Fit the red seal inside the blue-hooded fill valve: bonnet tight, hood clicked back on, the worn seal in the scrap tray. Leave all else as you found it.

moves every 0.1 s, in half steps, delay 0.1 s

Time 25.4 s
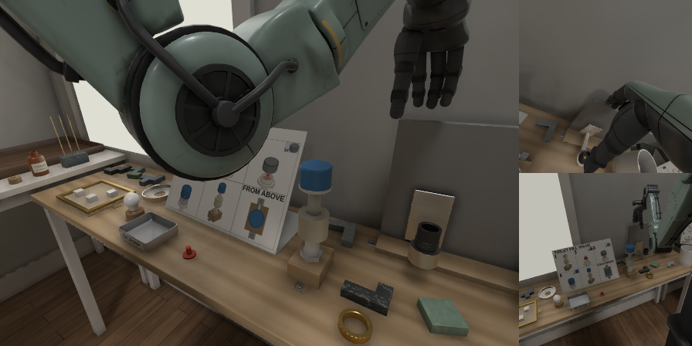C524 R564520369500600500571500571115t519487648i527625649m505626650r484626645e485509305

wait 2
Ri501500500m501500500r500488501
Ri502500500m502500500r500451492
Ri503500500m502500500r502430465
Rm502500500r503439437
Rr504471444
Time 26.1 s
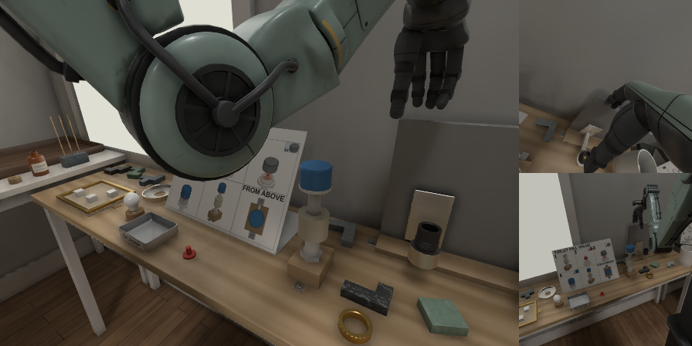C524 R564520369500600500571500571115t519487648i529625649m507626650r483578636e485509305

hold
Rr500500491
hold
B495500500
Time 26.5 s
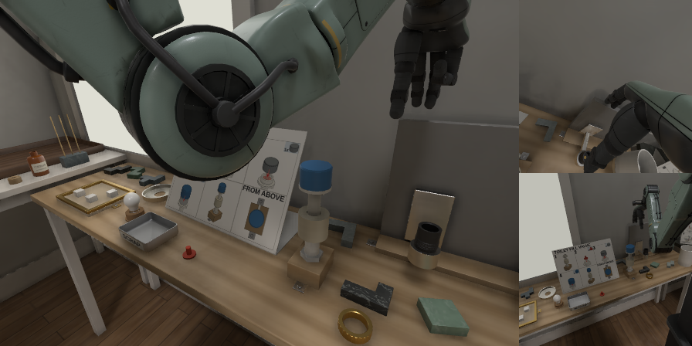C524 R564520369500600500571500571115t519487647i530625649m508626650r487549581e485509305

B484500500
B470500500
B460500500
B456500500
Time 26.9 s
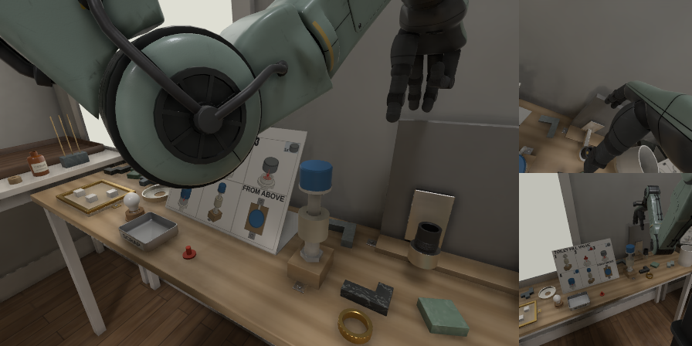C524 R560521365499600499571501571115t519487647i530625649m508626650r487548580e481509300

B458500500
B467500500
B481500500
hold
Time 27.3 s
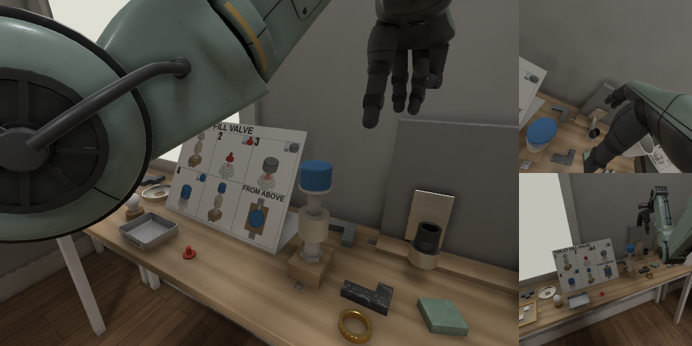C524 R546520351500600500571500571115t519487647i530625649m508626650r487548580e468509288

hold
hold
hold
hold
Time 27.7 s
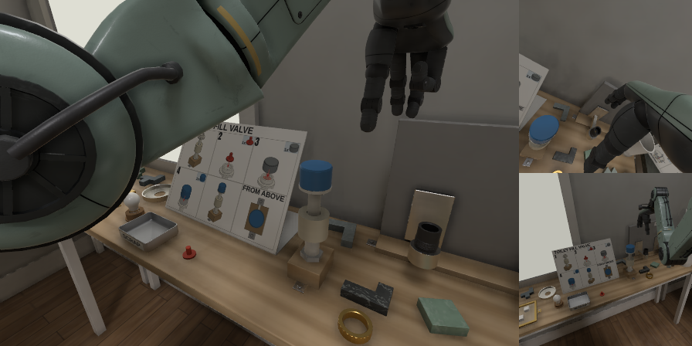C524 R546521352500600500571500571115t519487647i530625649m508626650r487548580e467509287

hold
hold
hold
R493506505500504500500t500503501i500494501m500497500
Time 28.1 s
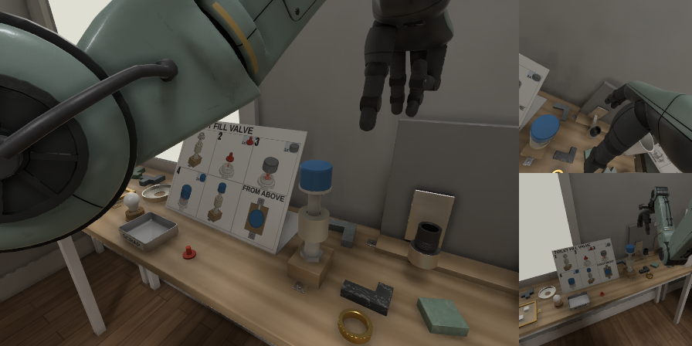C524 R546520351500600500571500571115t519487647i530625649m508626650r487548580e467509287

R482510508500508500500t500507501i500491501m500493500
R466520517500514500500t500510501i500489500m500490500
R452532525500520500500t500511500i500489500m500489500
R440544533500526500500t500510500i500489500m500489500
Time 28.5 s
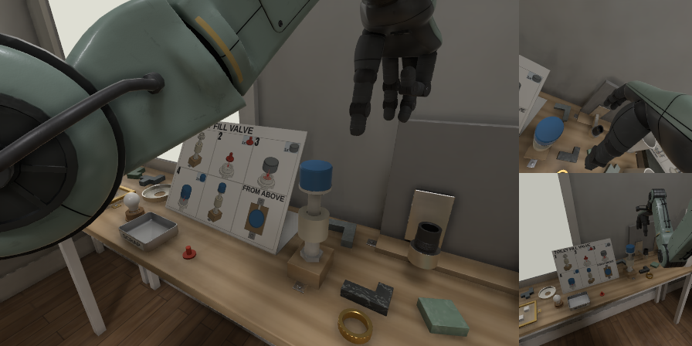C524 R542523353500600500575500566104t520494649i530616650m508619650r487548580e463511287

R435546537499528498500t500510500i500489500m500489500
R438542533499528498500t500511500i500496500m500489500
R447536528500524500500t500505500i500496500m500495500
R462528519500516500500t500504500m500495500
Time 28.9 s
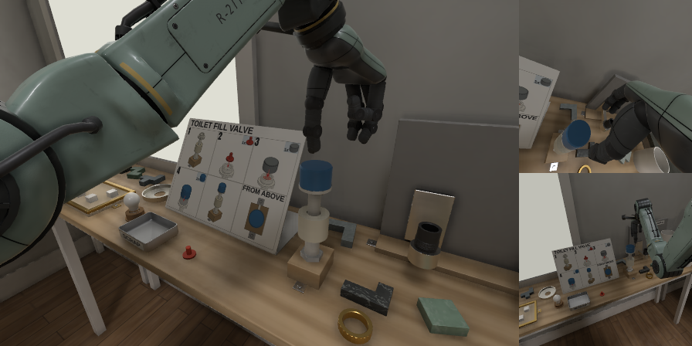C524 R529532360500600500587500549079t520507649i530603650m508605650r487548580e451516288

R479516511500508500500t500502500m500499500r500500499
R492508506t500511500i500495500m500494499r500500497
Rt500501500i501499500m500499500r499500500
R500500500t500506500i500497500m500497500r499500500
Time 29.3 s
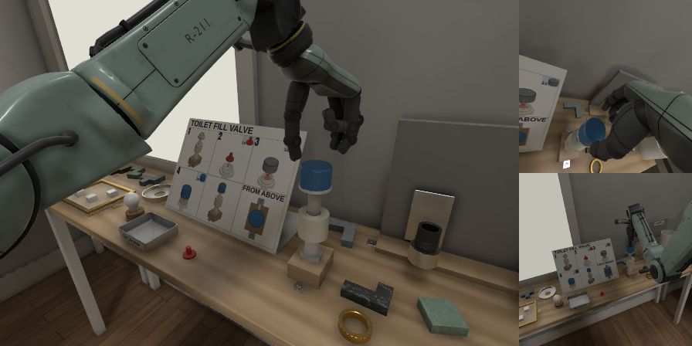C524 R523537363500600500591500542070t520512649i530600650m508601650r487548579e447517288

R500500500500502500500t500496500i500502500m500502501r500500502
Rm500501500
hold
hold
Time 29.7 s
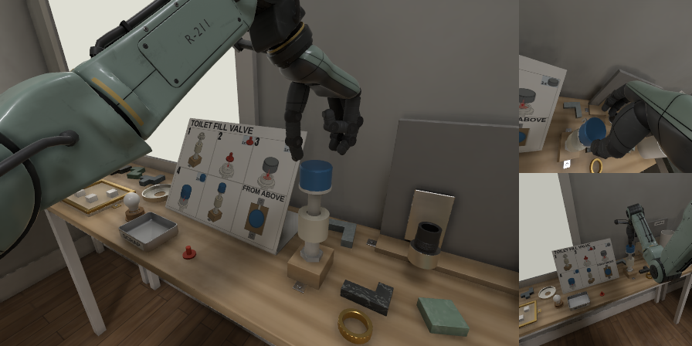C524 R523537363500600500591500541069t520513649i530600650m508600650r487548580e447517288

R500504500
R499512498
R499524498
R499532498
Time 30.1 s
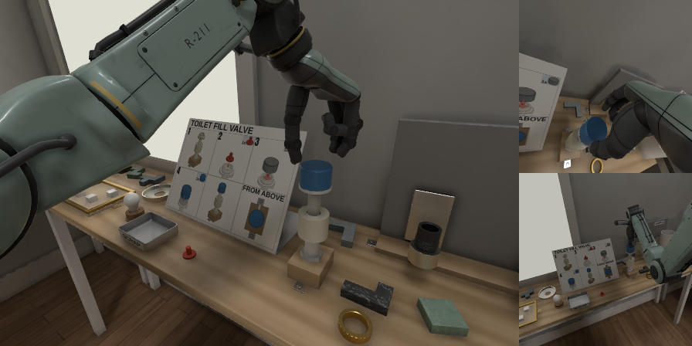C524 R523539363500600500591500541070t520512649i530601650m508600650r487548580e447518288

R500534500
R500534500t500502500i500499500m500498500
R500526500t500505500i500495500m500495500
R499518498t500509500i500492500m500492500
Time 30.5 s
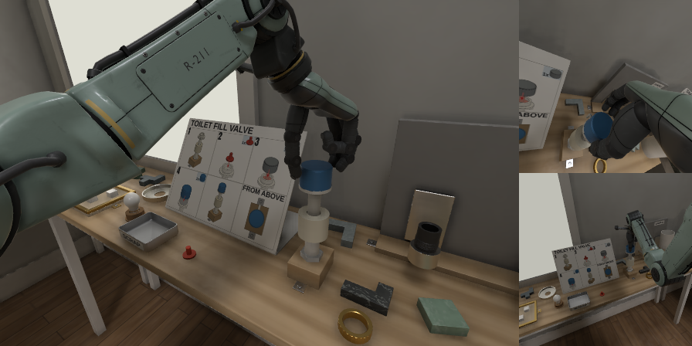C524 R523546363500600500591500541068t520513649i530600650m508599650r487548580e445519286

Rt500510500i500489500m500494500
Rt500504500i500495500m500495500
Rt500499500i500499500m500499500
R501500502t501512498i500494499m500495499r500500498
R501498502t502527495i499487498m500489497r500500496
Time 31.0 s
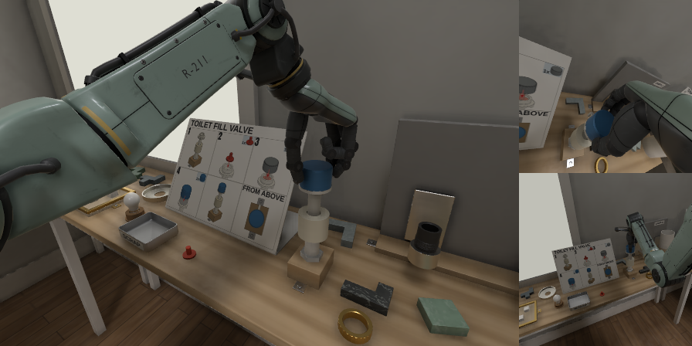C524 R523547363500600500591500541056t520517649i531592650m508592650r487548580e444519285

R500492500500502500500t503537490i499482496m500484495
R501482502500506500500t503534492i498484497m500486496r500500496
R501462502500510500500i498482497m500484496r500500497
R498454501500514500500t503529494i498483497m500486497r500500497
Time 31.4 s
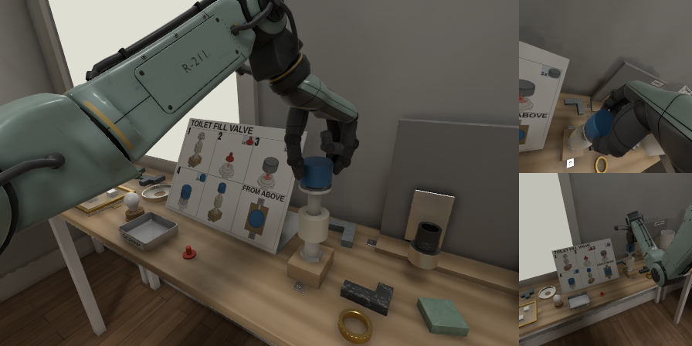C524 R523545363500600500592500538051t519521649i531591650m508590649r487549575e445519285

R493450503500520500500t502526495i499485498m500488497r500500497
R482456508500522500500t502522496i499488498m500490498r500501497
R460476513498524501500t501518497i499489498m500492498r500501497
R438498518498524501500t501515497i499491498m500493498r500501497
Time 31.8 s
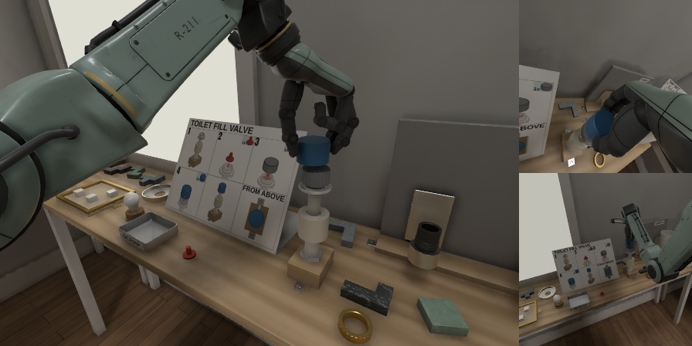C524 R520535364501600501597499524051t520520649i531591650m508590650r487549572e446517290

R420520526498524501500t501514498r500501497
R408538529498524501500i499492499
R412552527500522500500t502519497i498490498m500492498r500501498
R422560525501522502500t502522497i498489499m500491498r500502499
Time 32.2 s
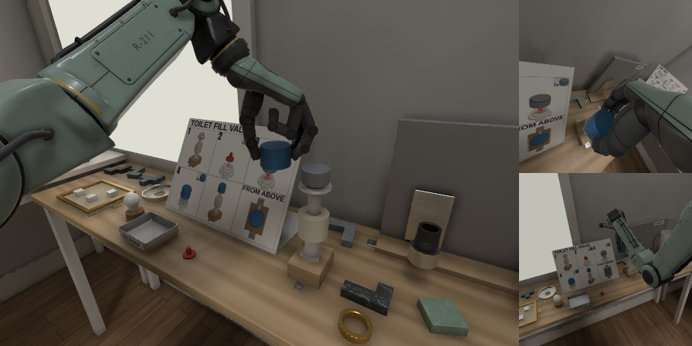C524 R502541370501600500600499505052t519519649i531591650m508590649r487550568e439518293

R436574519499522503500t502522496
R450588515499522503500t502523496i499489498
R460598513500524500500t502521497
R464600511500524500500
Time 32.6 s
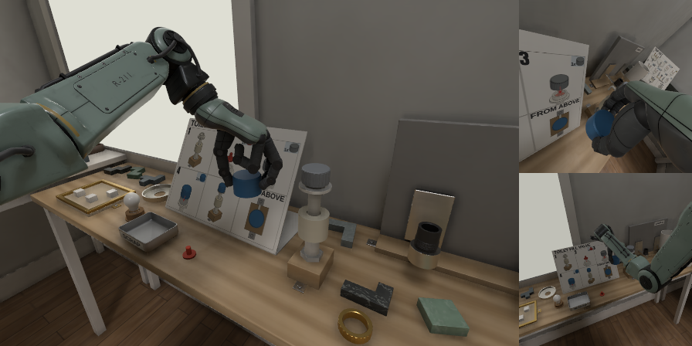C524 R489558374500600500599500488052t520520649i531591650m508590650r487552567e432519293

R464600511501522502500t502520497
R465600511503522501500
R471596508502522499500
R476588506500522500500
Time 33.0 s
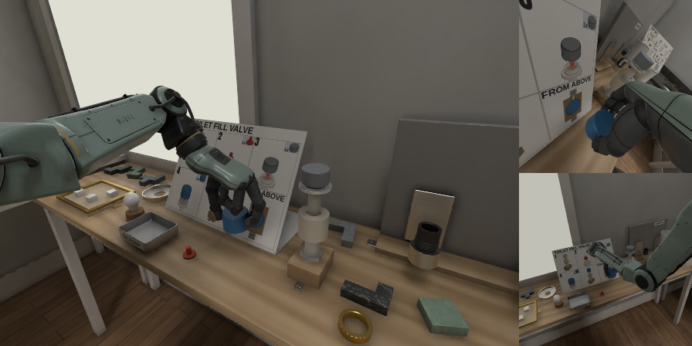C524 R481581376500600500596500470052t520519649i531591650m508590650r487552567e430517297

R485576505501520502500
R491564504501518502500t501515498i499492499m500494499
R496544502500514500500t500506500i500497500m500498500
R500524500502508499500t500499500i500501500m500501500
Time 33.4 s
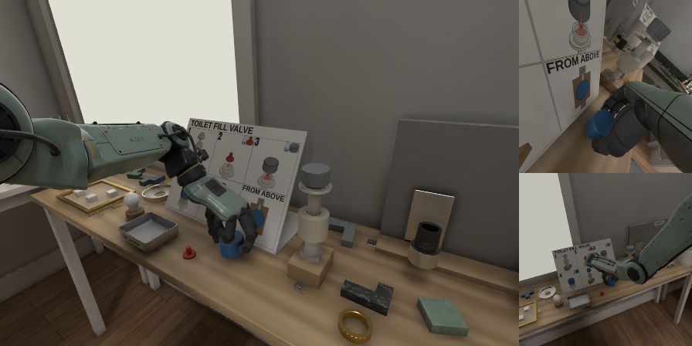C524 R478597377500600499590500456052t520519649i531591650m508590650r487552567e431512306

R499510498
Ri500501500
Rt500499500i500501500m500501500
Rt500498500i500503500m500503500
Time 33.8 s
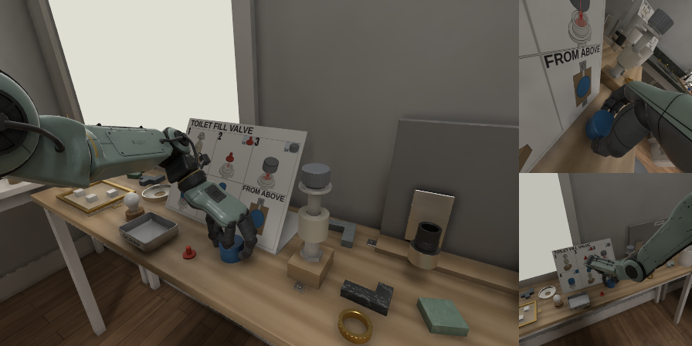C524 R478599377500600500589500454056t520517649i531592650m508591650r487552567e431511308

Rt500494500i500506500m500508500r500499503
Rt500493500i500507500m500509500r500498506
Rt500496500r500499506
Rr500499507
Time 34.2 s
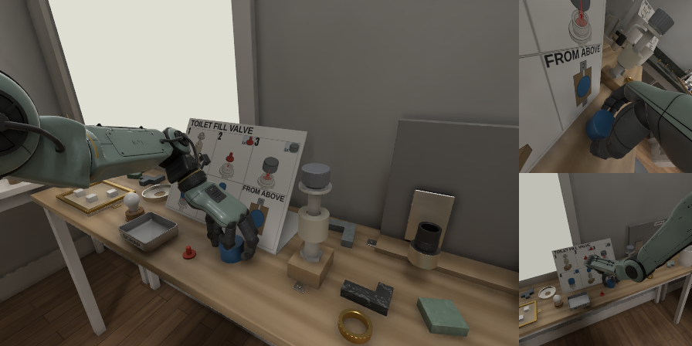C524 R478599377500600500589500455069t520511649i531599650m508599650r487551572e431511308

R500492500r500499506
R501484502r500498505
R500468500498502501500
R502448499498504501500
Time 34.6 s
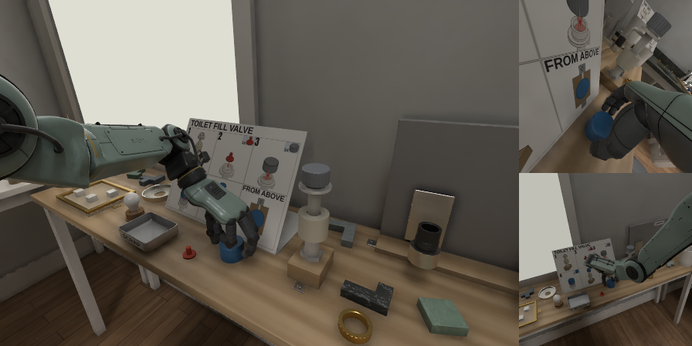C524 R478597377500600500589500454070t520511649i531600650m508601650r487549579e431512308

R505430496r500500501
R509420492500500500500i499499500m500499500
R519414483500496500500t499504500i499497500m500496500
R527412477500492500500t500506500m500497500
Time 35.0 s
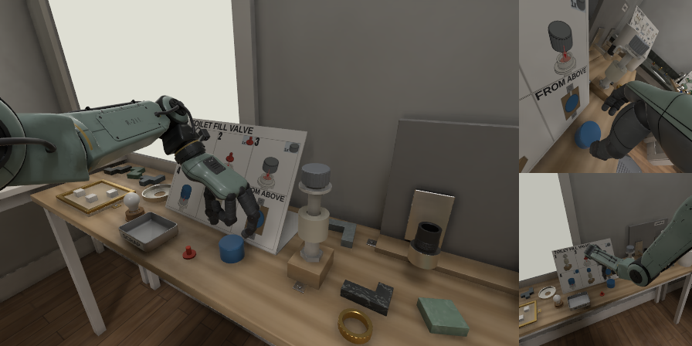C524 R480581376500600500589500454070t520511649i531600650m508601650r487549580e431514303

R533412470500488500500t499500500i500499500m500499500
R538412468497486499500t500501500i500499500m500499500
R540412467497486499500t500508499i500496499m500495499r500500499
R540412467498486501500t500499500i501500500m500499500
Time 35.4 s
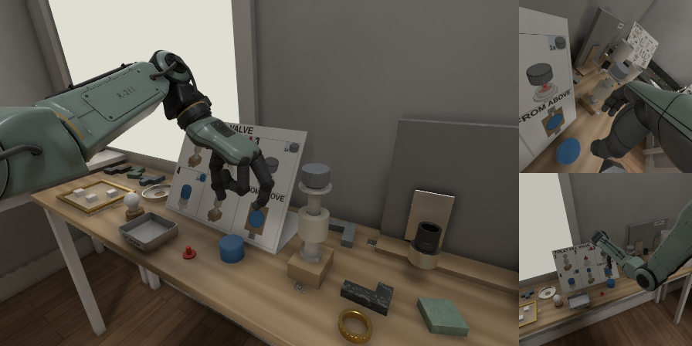C524 R487561369500600500593500462065t519514649i530597650m508598650r487549580e432517296

R540414467500488500500t500500499i501500500r500499500
R543418468499490498500t500497500i500501500r500500501
R551432476497498499500
R559448485498508501500
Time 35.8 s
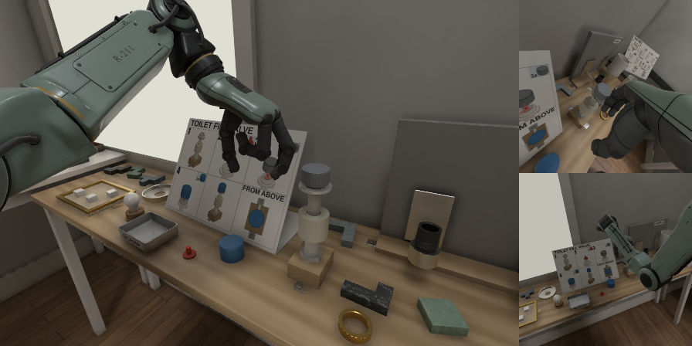C524 R496543363500600501595500470062t519516648i531596650m508597650r487548580e434518293

R568470497500518500500
R576488504499528498500
R575498507497532499500
R570504507500532500500
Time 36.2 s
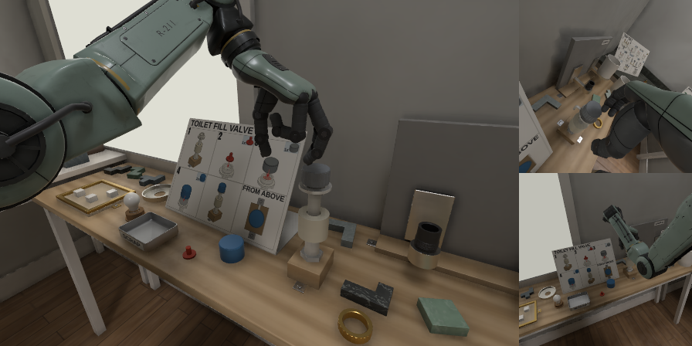C524 R511537362500600500589500455062t520516648i531596650m508597650r487549580e443513300

R557514506499526498500
R538526503499518498500
R519536503502512499500
R506540499502508499500t500501500m500499500
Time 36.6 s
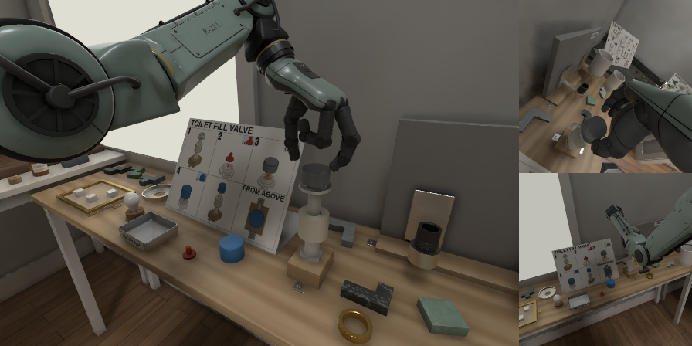C524 R522542363499600499580500440062t520516648i531596650m508597650r487549580e451506308

R500532500t500505500i500496500m500496500
R500520500t500508500i500492500m500492500
R500510500t500511500i500490500m500490500
Rt500504500i500499500m500498500r500500499
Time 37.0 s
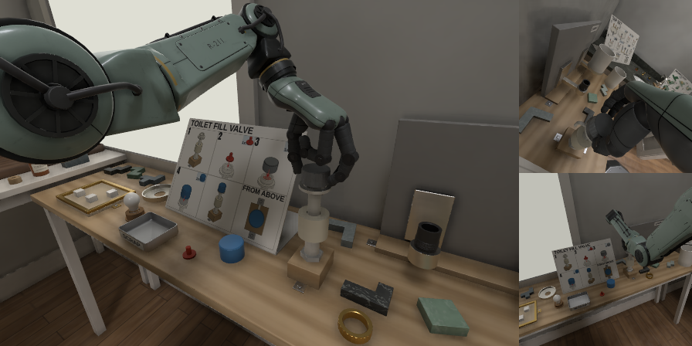C524 R523548363500600500579500438051t520521649i531591650m508591650r487549580e452506307

Rt501515497i499496499m499495498r500500497
Rt502527493i499490498m499490496r500500496
Rt503534490i499485497m499486495
R503498497499490498500i499485497r500500496
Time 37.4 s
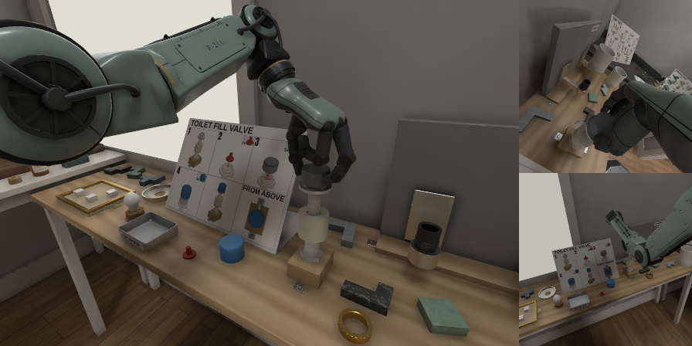C524 R522548364500600500579500438043t520525648i530588649m508587649r487549577e451507307

R503498497500474500500t503535490i498482497m500484496
R504498498500452500500t503534490m500485496r500500497
R504500498500430500500t502532491i498483497m500486496r500501497
R502500499500420500500t502529492i499486497m500489497r500501497
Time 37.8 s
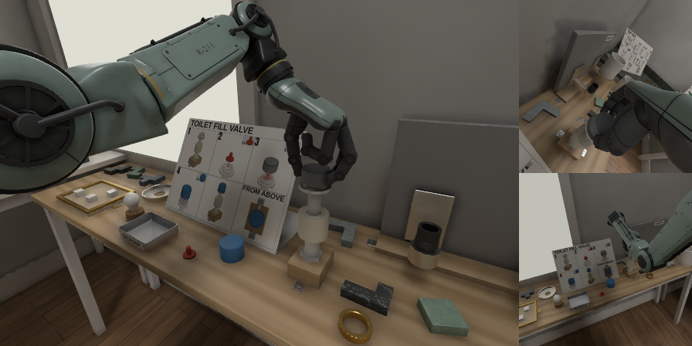C524 R522548363500600500592500461042t520525648i530587650m507586649r487549573e449510303

R502500499502420499500t502525494i499488498m500491498r500501497
R502500499502422499500t501522495i499490498m500492498r500501497
R502500499502424499500t501519496i499491498m500493498r500501497
R502502499502428499500t501518496i499492498m500494498
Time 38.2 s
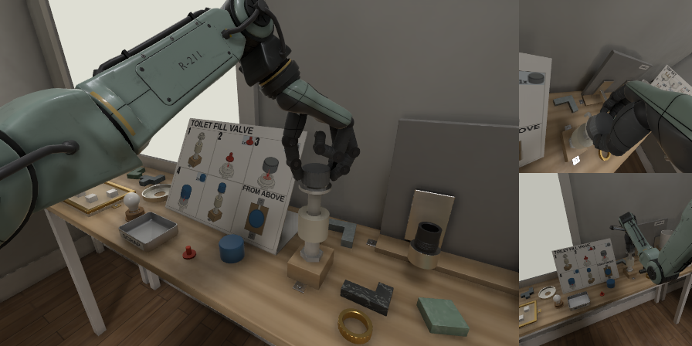C524 R522548363500600499598500520043t520525648i530588650m507586649r487550569e445517290

R502500499500430500500t501518497r500501499
R502500499500430500500t501520496i499491498
R502500499503430501500t501524495i499488498m500491498
R502500499503432501500t501525494i499488498m500490497
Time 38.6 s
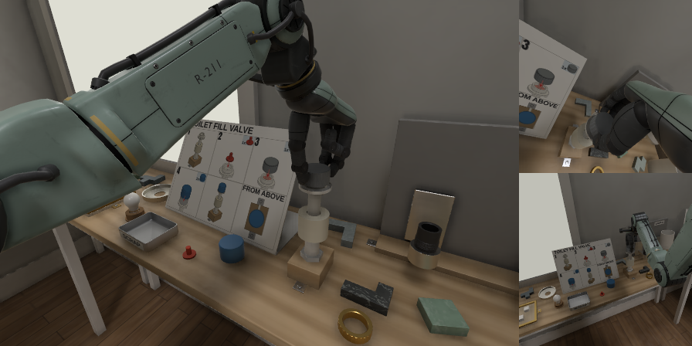C524 R522548363500600499574501567043t520525648i530588649m507587649r487551568e446519283

R502500499500430500500t501526494i499486498m500489497
R502502499500428500500
R500502500501428502500t500524494
R500502500501426502500
